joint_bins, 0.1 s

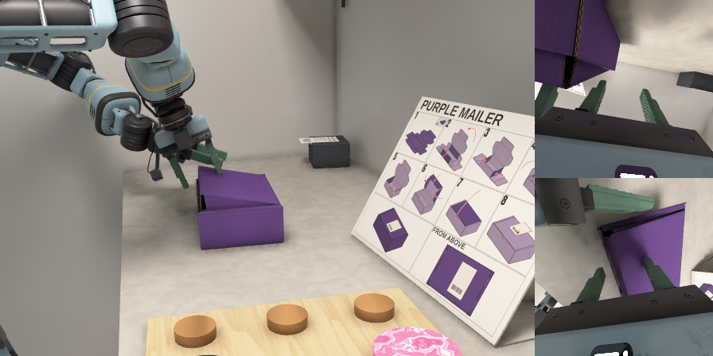R joints 103 -3 -116 81 -104 67 13, 483 52 101, 32 -6 -94, 92 -21 33, 69. L joints 78 47 -106 105 -26 -40 107, 553 156 109, 86 -38 -33, 40 92 0, 60. Torso joints 505. Base. Camera 242 -1061 397, 32 91 -26, 94 -34 -4

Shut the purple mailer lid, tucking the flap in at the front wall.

123 128 129 121 134 127 119 159 128 128 128 128 128 128 128 139 128 128 128 128
